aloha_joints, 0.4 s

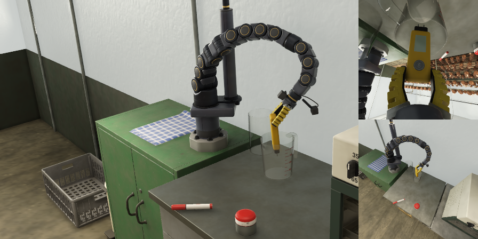R joints -37 16 -20 15 3 33 144, 263 283 220, 7 -63 -77, 99 11 1, 47. Camera 1833 299 856, -91 -21 -37, -19 98 -9
[-0.646, 0.281, -0.343, 0.258, 0.056, 0.580, 2.520, 0.54]

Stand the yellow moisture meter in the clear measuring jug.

[-0.632, 0.321, -0.364, 0.268, 0.056, 0.531, 2.589, 0.42]
